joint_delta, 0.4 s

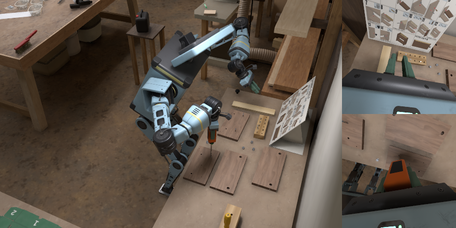R joints 121 66 -80 133 100 -99 -141, 367 -277 991, 1 -1 -100, 49 -87 1, 42. L joints 144 43 -118 135 51 -73 -78, 504 172 993, 71 0 -70, 1 -100 0, 18. Torso joints 401. Base. Camera 744 -1490 2312, -33 66 -68, 91 41 -5

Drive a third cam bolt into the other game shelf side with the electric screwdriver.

R492501496501490506498490 L500499500498501500500500 B500500500
